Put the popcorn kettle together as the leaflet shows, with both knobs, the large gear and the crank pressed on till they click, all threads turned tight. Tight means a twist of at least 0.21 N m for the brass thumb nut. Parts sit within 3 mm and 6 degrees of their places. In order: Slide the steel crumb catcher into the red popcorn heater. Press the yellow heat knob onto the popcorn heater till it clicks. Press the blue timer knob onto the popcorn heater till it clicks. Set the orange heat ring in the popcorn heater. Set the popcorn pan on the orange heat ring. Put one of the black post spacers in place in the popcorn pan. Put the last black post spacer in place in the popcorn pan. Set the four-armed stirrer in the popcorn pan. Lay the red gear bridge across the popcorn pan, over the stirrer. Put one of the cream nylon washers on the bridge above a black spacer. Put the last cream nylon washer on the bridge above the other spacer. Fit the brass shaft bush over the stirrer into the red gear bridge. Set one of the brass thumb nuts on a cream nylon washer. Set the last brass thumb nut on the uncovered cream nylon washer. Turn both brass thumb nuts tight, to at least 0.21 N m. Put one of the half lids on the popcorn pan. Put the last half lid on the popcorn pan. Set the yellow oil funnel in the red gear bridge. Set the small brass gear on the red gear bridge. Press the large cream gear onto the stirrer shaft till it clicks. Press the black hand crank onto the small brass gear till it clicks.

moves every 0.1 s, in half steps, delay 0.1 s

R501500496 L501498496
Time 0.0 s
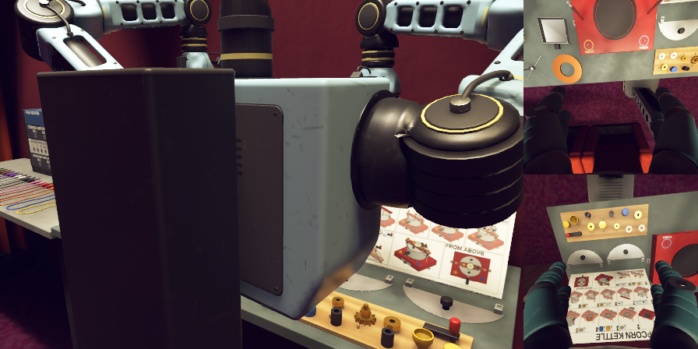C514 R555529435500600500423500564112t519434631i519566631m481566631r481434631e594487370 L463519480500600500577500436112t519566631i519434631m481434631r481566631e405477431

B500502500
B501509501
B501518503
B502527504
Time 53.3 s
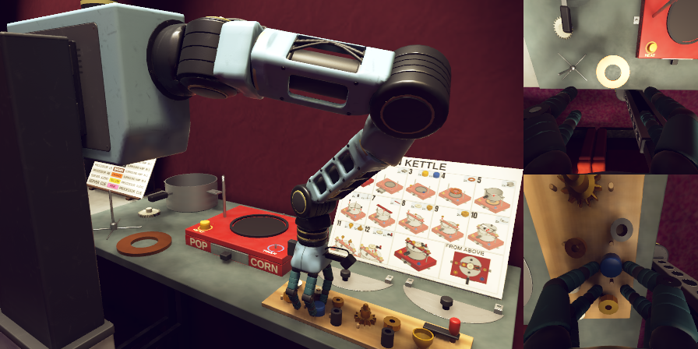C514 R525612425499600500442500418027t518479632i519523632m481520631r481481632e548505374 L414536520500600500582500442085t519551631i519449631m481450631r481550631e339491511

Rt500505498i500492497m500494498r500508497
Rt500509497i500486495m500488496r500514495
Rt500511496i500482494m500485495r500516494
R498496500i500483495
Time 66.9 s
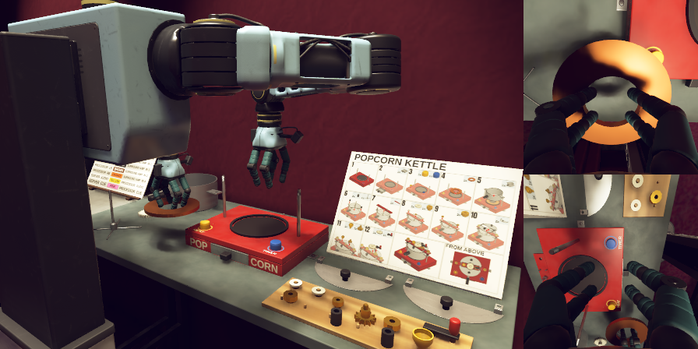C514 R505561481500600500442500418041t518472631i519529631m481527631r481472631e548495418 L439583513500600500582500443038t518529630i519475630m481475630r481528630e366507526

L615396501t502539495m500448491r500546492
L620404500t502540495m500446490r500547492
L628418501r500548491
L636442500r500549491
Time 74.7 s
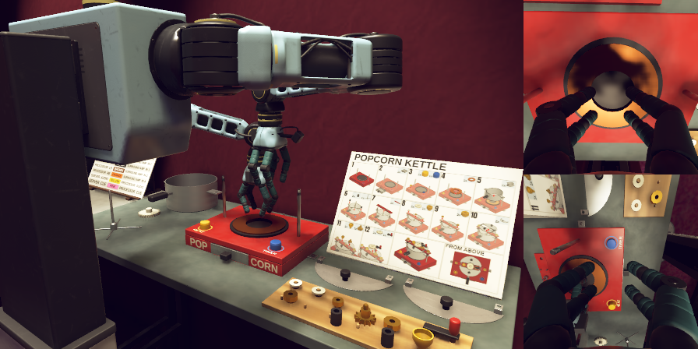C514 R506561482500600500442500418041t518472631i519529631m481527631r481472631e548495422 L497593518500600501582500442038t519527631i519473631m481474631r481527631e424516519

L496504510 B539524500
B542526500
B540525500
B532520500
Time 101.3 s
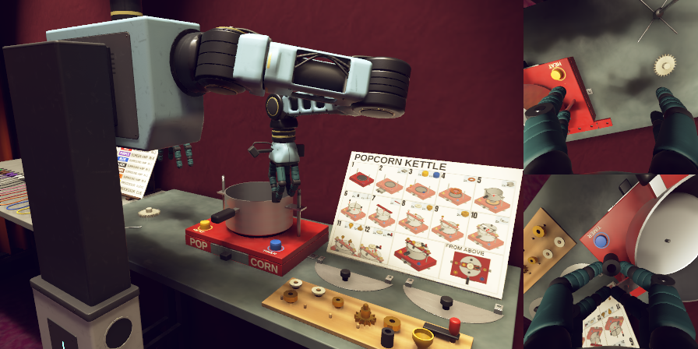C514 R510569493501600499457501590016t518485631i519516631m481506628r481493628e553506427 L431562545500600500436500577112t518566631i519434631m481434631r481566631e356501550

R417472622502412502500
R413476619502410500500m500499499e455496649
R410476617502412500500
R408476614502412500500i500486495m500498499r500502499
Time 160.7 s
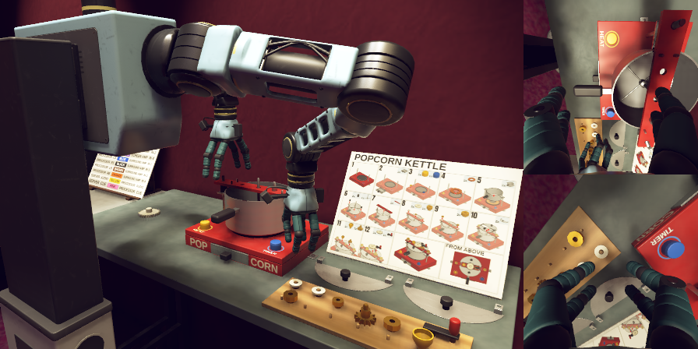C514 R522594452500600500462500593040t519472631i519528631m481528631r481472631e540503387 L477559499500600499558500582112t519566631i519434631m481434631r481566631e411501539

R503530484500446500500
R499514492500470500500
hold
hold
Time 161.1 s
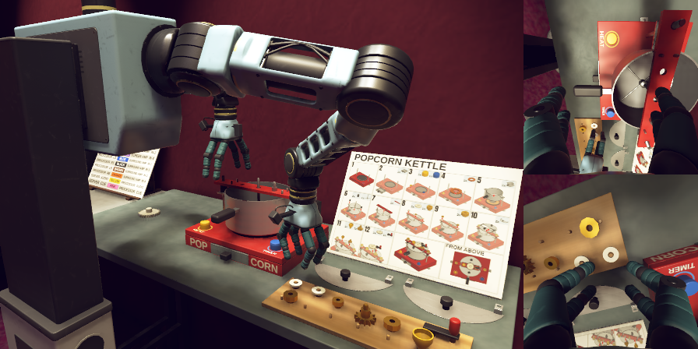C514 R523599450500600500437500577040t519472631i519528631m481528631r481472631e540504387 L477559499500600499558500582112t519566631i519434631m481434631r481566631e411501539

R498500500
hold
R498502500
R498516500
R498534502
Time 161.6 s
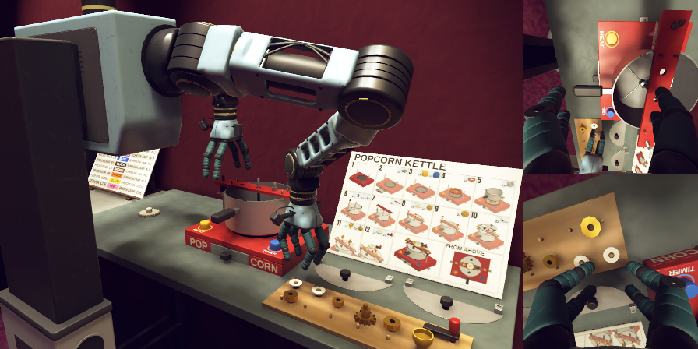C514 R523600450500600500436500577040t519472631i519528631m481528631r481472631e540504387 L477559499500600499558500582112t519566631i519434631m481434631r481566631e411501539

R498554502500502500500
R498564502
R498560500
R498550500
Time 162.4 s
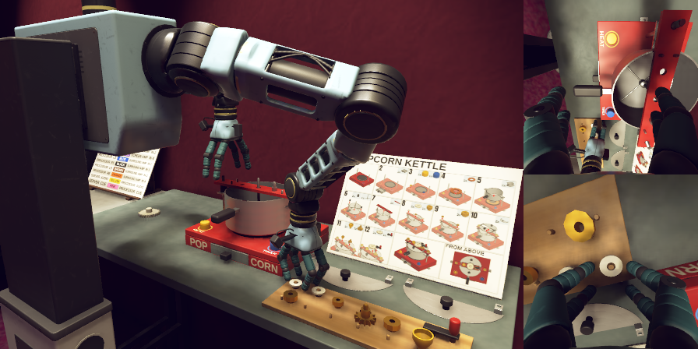C514 R523613450500600500436500577040t519472631i519528631m481528631r481472631e541510393 L477559499500600499558500582112t519566631i519434631m481434631r481566631e411501538

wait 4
R496498501
hold
hold
R498498502
hold
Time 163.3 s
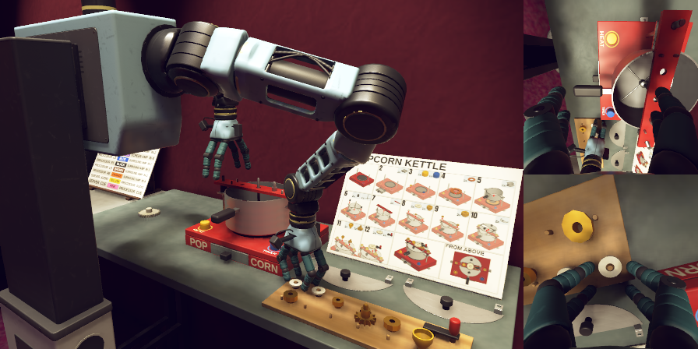C514 R523613450500600500436500577040t519472631i519528631m481528631r481472631e541510393 L477559499500600499558500582112t519566631i519434631m481434631r481566631e411501538

hold
Rt500505500i500495500m500496500r500510500
hold
Ri500495500m500496500r500504500
Rt500505500i500495500m500496500r500504500
Ri500495500m500496500
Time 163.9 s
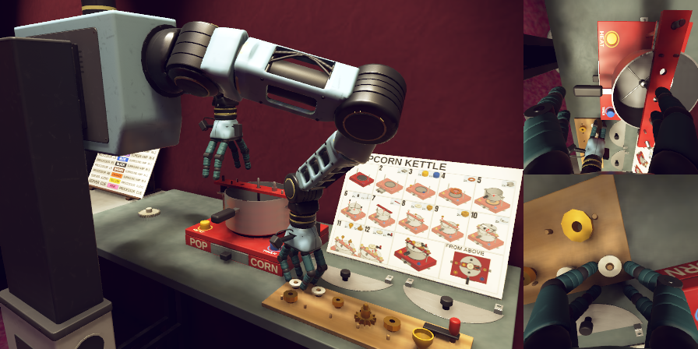C514 R523613450500600500436500577030t519477631i519523631m481524631r481479631e541510394 L477559499500600499558500582112t519566631i519434631m481434631r481566631e411501538

Rt500504500m500496500
Rt500501500i500499500m500500501r500500501
Rt500503499i500494498m500496499r500504499
Rt500507498i500489496m500491497r500509497
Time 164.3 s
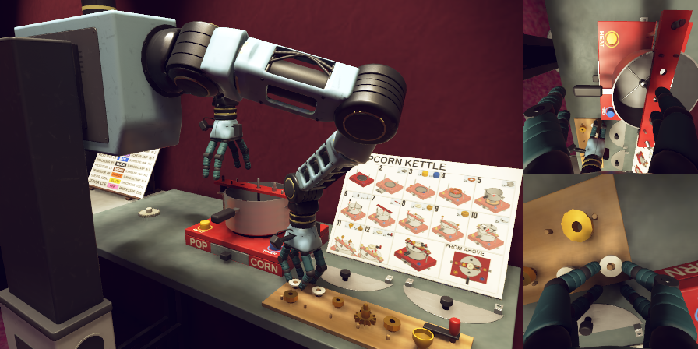C514 R523613450500600500436500577025t519480631i519521631m481520631r481482631e541510394 L477559499500600499558500582112t519566631i519434631m481434631r481566631e411501538

R498494500t500508497i500486495m500488496r500512495 L494500499
R496478499 L474500498
R495456503t500509497i500486496m500494498r500507498 L450502498
R488432514500498500500 L415506496
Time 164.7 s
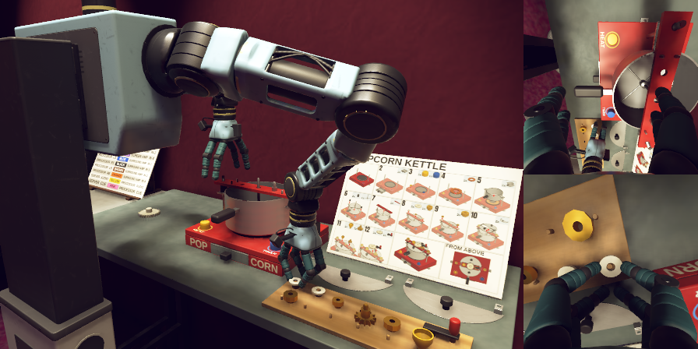C514 R523611451500600500437500577023t519481630i519520631m481510627r481492627e541509392 L475559499501600499557500582112t519566631i519434631m481434631r481566631e409501539

R479414529r500502500 L387508495
R467404551500496500500r500500501e509482520 L369510494
R458400572498494500500t500507498i500488496m500501501r500498501e515486545 L365510494502500502500
R449400587498492500500i500489497m500503501r500497501e517492566 L381510494
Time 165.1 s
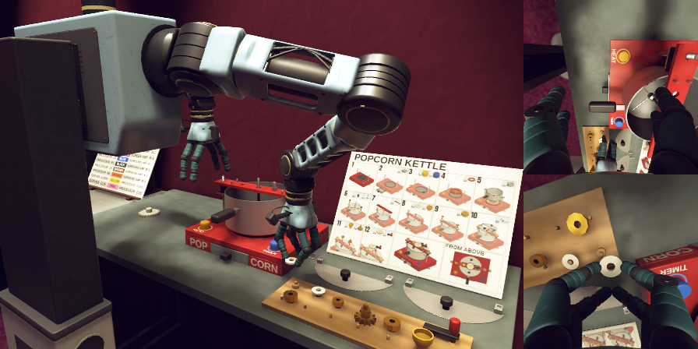C514 R518595458500600500435500576023t519481630i519520631m481509627r481493627e542506393 L455561498501600500557499582112t519566631i519434631m481434631r481566631e395502544

R446400592498492500500t500506499i500491497m500504501r500496501e517494582 L406508494
R445402596500490500500t500505499m500504501r500496501 L438504496
R443404596500490500500i500491498 L466502496
R442408602500490500500
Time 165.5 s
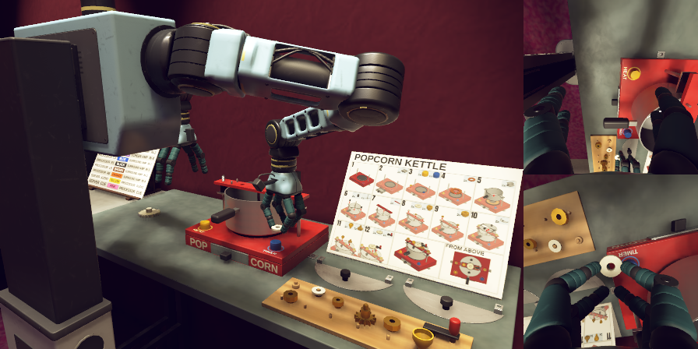C514 R511582471500600500432500573023t519480631i519520631m481513628r481489628e544505406 L446562498501600500558499582112t519566631i519434631m481434631r481566631e386502546

R438416605500492500500
R435430613500490500500
R430444616500490500500
R429454620502490500500e465492634
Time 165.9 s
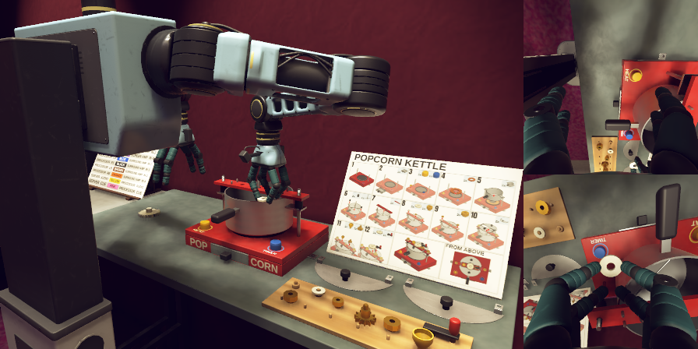C514 R501570490500600499428501569023t519480631i519520631m481513629r481489628e543504425 L445562498500600500558500582112t519566631i519434631m481434631r481566631e386502546

R427458622502490500500
R427462624502490500500
R427466624502488500500
R426474626502488500500
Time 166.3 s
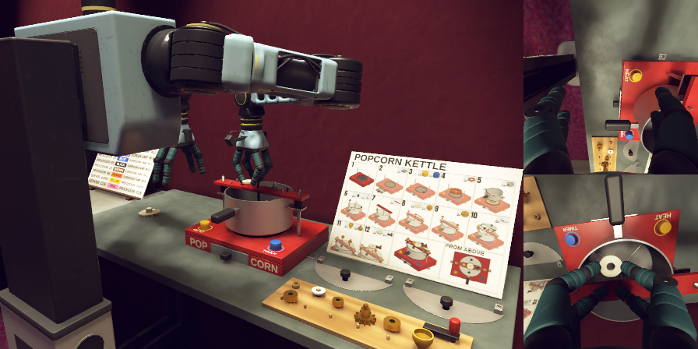C514 R491565507500600499425501566023t519480631i519520631m481513629r481489628e535503445 L445562498500600500558500582112t519566631i519434631m481434631r481566631e386502546

R426482626502490500500
R426492626504490499500
R429500620504490499500
R438512605504490499500
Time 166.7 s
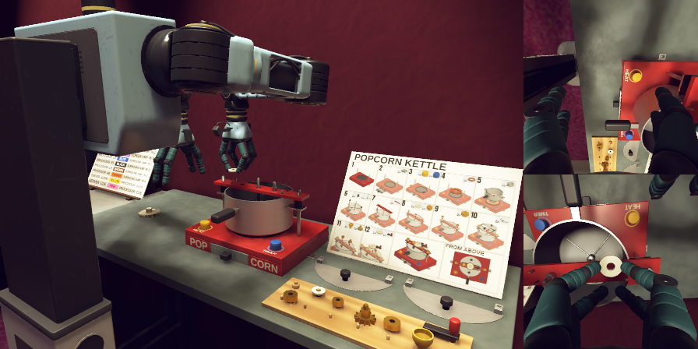C514 R480563527500600499421501561023t519480631i519520631m481513629r481489628e520503462 L445562498500600500558500582112t519566631i519434631m481434631r481566631e386502546

R449522587
R465532561504494501500
R479538539e451510524
R491530519
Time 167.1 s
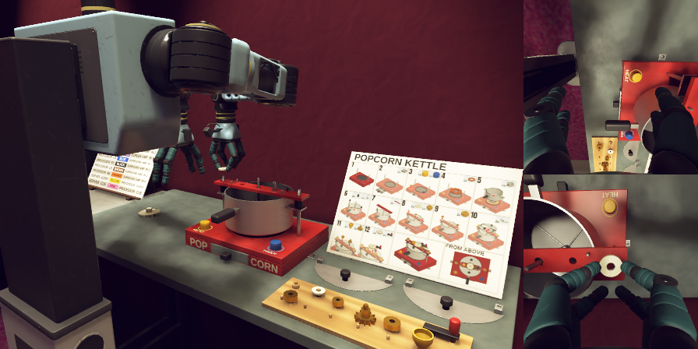C514 R473567538500600499419501558023t519480631i519520631m481513629r481489628e507505470 L445562498500600500558500582112t519566631i519434631m481434631r481566631e386502546

R499520508
R502508502502500498500
hold
hold
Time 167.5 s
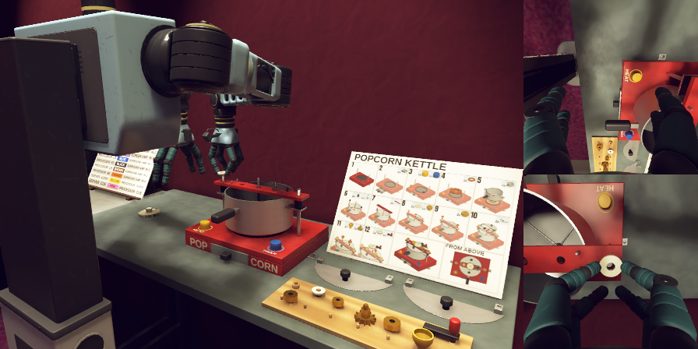C514 R472569540500600500419500558023t519480631i519520631m481513629r481489628e506505471 L445562498500600500558500582112t519566631i519434631m481434631r481566631e386502546

hold
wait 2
R501498494
R503500492 L503500496
hold
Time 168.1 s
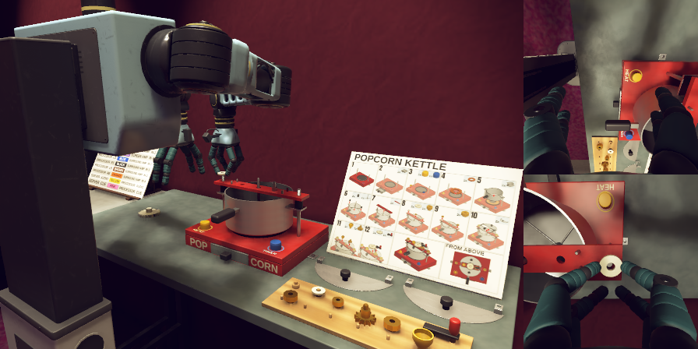C514 R472569540500600500419500558023t519480631i519520631m481514629r481489628e506505471 L445562498500600500558500582112t519566631i519434631m481434631r481566631e386502546

hold
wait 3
R500498498
R500498498500500502500
R500502498
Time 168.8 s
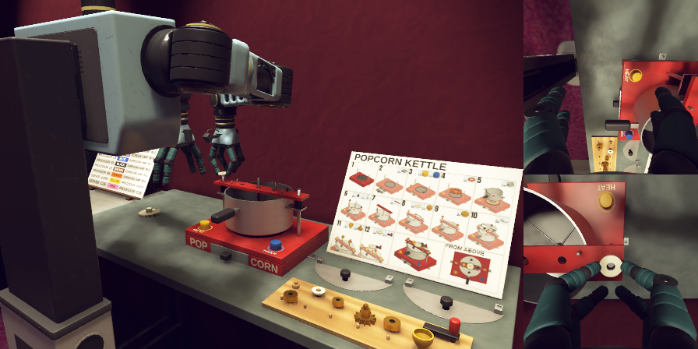C514 R473569539500600500419500558023t519480631i519520631m481513629r481489628e506505471 L445562498500600500558500582112t519566631i519434631m481434631r481566631e387502546

R500506498
R500512498
R500512498
R501510496
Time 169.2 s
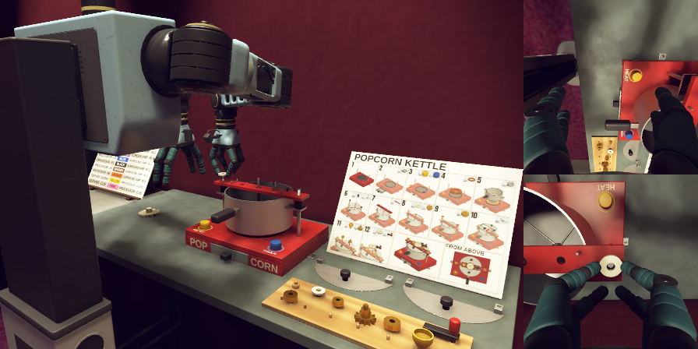C514 R473571539500600500419500558023t519480631i519520631m481513629r481489628e506506471 L445562498500600500558500582112t519566631i519434631m481434631r481566631e387502546

hold
hold
hold
hold
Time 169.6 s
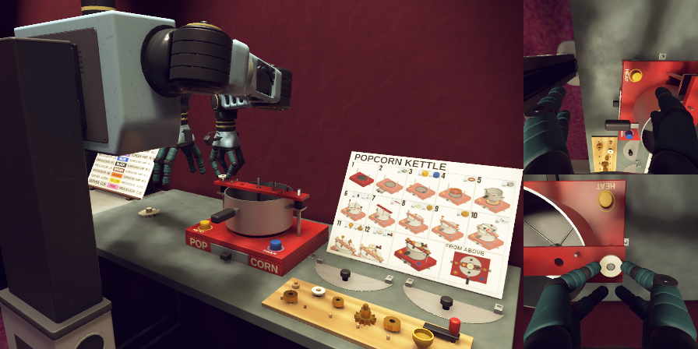C514 R473572539500600500419500558023t519480631i519520631m481513629r481489628e506506471 L445562498500600500558500582112t519566631i519434631m481434631r481566631e387502546

R500506498
R500512498
hold
hold
hold
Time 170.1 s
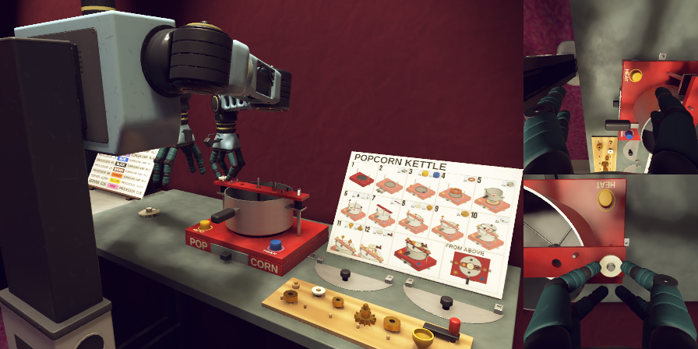C514 R473573540500600500419500558023t519480631i519520631m481513629r481489628e506507471 L445562498500600500558500582112t519566631i519434631m481434631r481566631e387502546

hold
Rt500504499i500493497
Rt500501500i500498499
Rt500499500i500501500m500501500r500499500
Rt500497500i500503500m500503500r500497500
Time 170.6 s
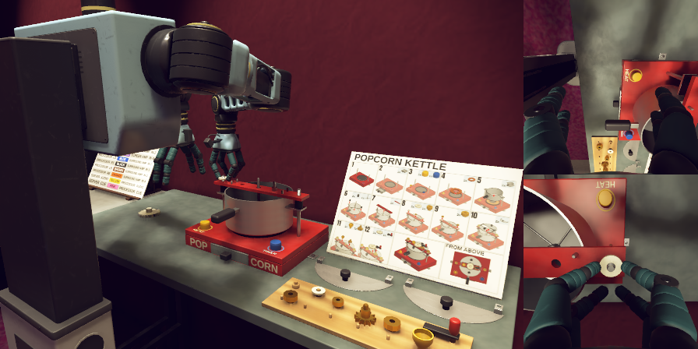C514 R473573540500600500419500558026t519480631i519522631m481514629r481488628e506507471 L445562498500600500558500582112t519566631i519434631m481434631r481566631e387502546

Rt500495500i500505500m500506500r500494500
Rt500491500i500508500m500511502r500487502
Rt500491500i500506500m500510502r500487502
Rt500492500i500503500m500508502
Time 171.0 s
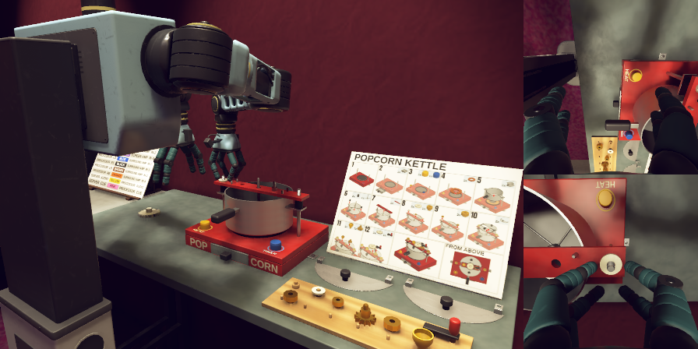C514 R473573539500600500419500558040t519472631i519528631m481522630r481479630e506507471 L445562498500600500558500582112t519566631i519434631m481434631r481566631e387502546

R501496496t500497500m500505501r500494501
R501480492t500502500
R506462487m500502500
R515450472t500503500r500498500
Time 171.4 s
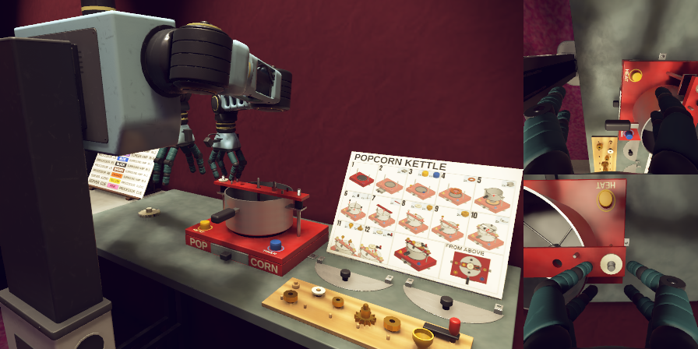C514 R473570539500600500419500558041t519471631i519528631m481527631r481473631e507506470 L445562498500600500558500582112t519566631i519434631m481434631r481566631e387502546

R526452456
R542462430
R556470408500498500500
R569478388e604486414
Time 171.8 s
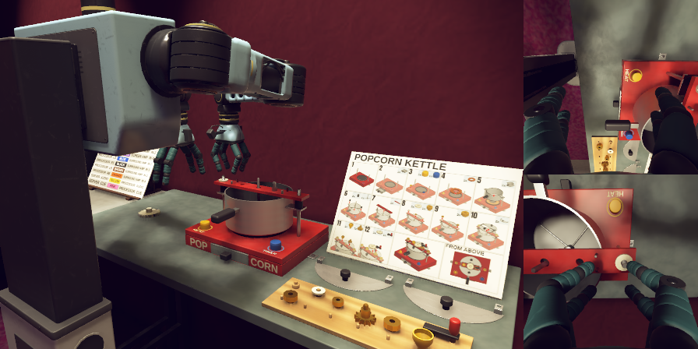C514 R480565529500600501418499558040t519472631i519528631m481528631r481472631e517504464 L445562498500600500558500582112t519566631i519434631m481434631r481566631e386502546

R575486377
R578498371
R577510369
R577522369
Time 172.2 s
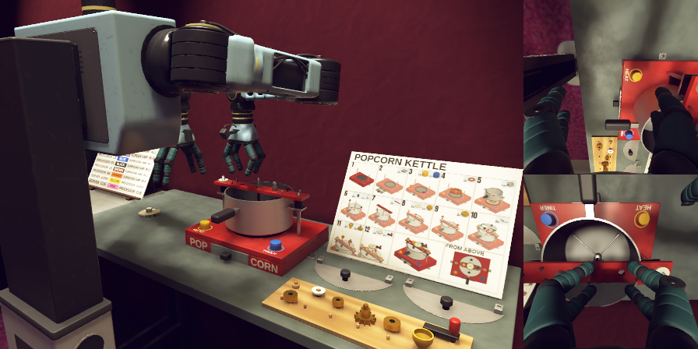C514 R490564513500600502418499557040t519472631i519528631m481528631r481472631e533503448 L446562498500600500558500582112t519566631i519434631m481434631r481566631e386502546

R574532370
R574538372
R574542374e540502369
R573548376e530498367
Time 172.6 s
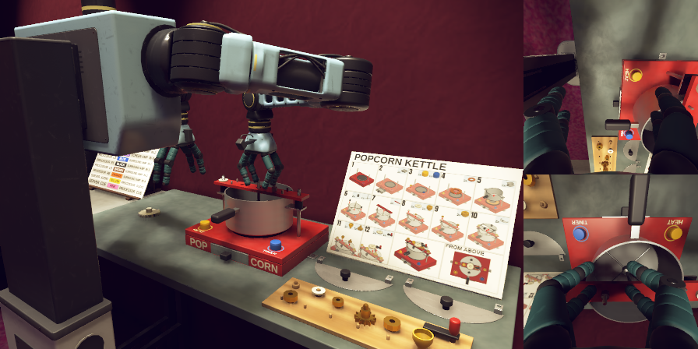C514 R502569494500600501418499557040t519472631i519528631m481528631r481472631e542504428 L446562498500600500558500582112t519566631i519434631m481434631r481566631e386502546

R571554378e520496367
R569560380e509498372
R566566383e500498376
R566568385
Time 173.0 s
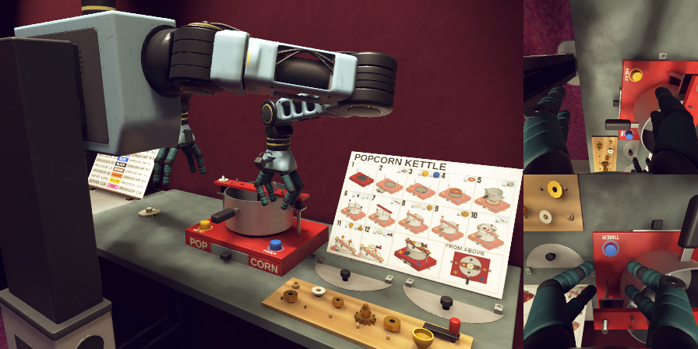C514 R513578476500600501418499557040t519472631i519528631m481528631r481472631e544503408 L446562498500600500558500582112t519566631i519434631m481434631r481566631e386502546

R565570387
R567570388
R565570389
R563568391500500498500
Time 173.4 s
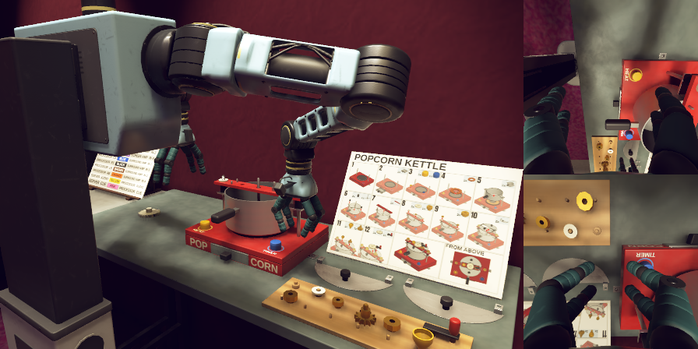C514 R524589459499600500418499557040t519472631i519528631m481528631r481472631e542502391 L446562498500600500558500582112t519566631i519434631m481434631r481566631e386502546

R560564398
R549554413
R537540433
R523526457
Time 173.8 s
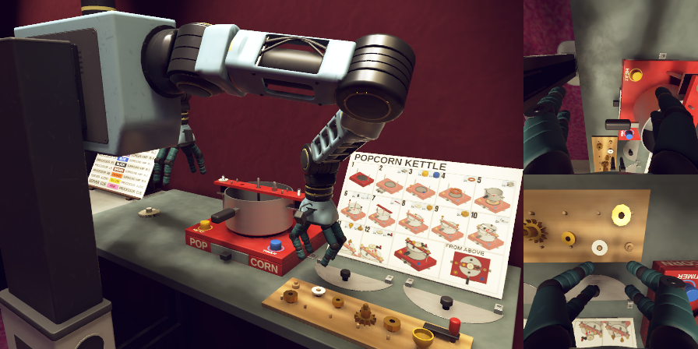C514 R533599444500600501418500557040t519472631i519528631m481528631r481472631e538500381 L446562498500600500558500582112t519566631i519434631m481434631r481566631e386502546

R512512478
R504504490
hold
hold
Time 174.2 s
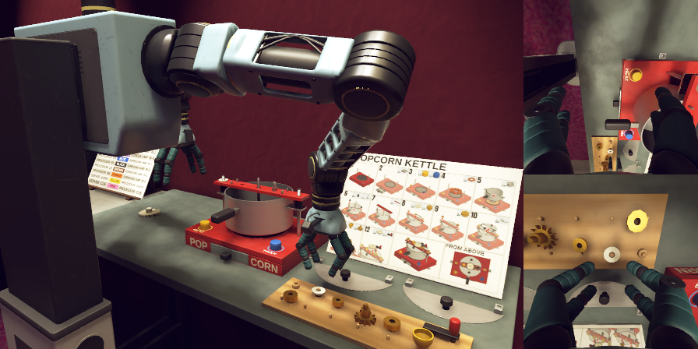C514 R534600442500600500418500557040t519472631i519528631m481528631r481472631e538500380 L446562498500600500558500582112t519566631i519434631m481434631r481566631e387502546

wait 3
R495498503
hold
hold
R496498501
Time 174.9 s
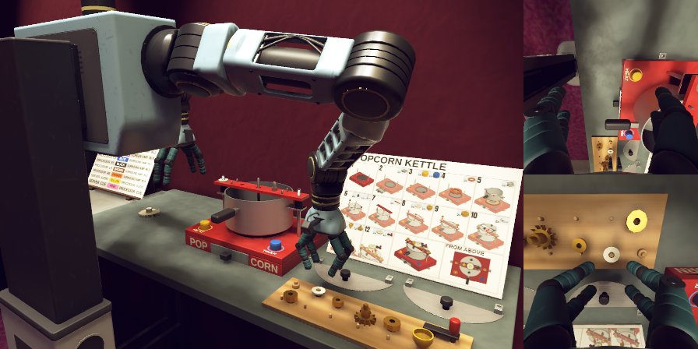C514 R534600442500600500418500557040t519472631i519528631m481528631r481472631e538500380 L446562498500600500558500582112t519566631i519434631m481434631r481566631e387502546

hold
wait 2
R496516499
R496534499
R496554499
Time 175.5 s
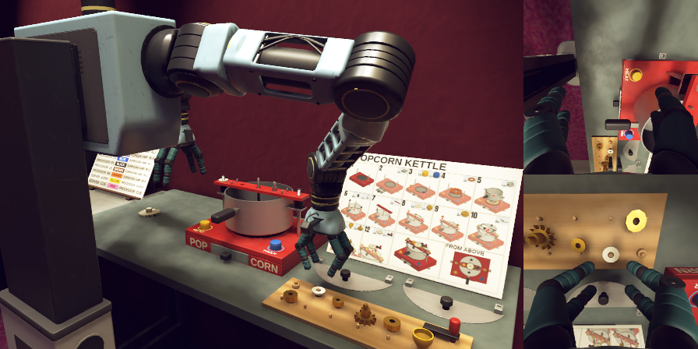C514 R534602442500600500418500557040t519472631i519528631m481528631r481472631e538501381 L446562498500600500558500582112t519566631i519434631m481434631r481566631e387502546

R496562499498500500500
R496558499
R496546497
R498530498
